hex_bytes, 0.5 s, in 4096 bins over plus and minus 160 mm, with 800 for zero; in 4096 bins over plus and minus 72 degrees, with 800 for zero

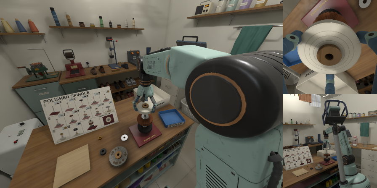R 23 371 435, 1 100 -2, -77 2 63, 94, tips 0 -56 146, 47 27 146, -47 28 147. Base. Camera 613, 0 54 84, 100 0 0

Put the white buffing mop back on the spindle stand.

806804A6580080080070A800800800800800800800800800800800800
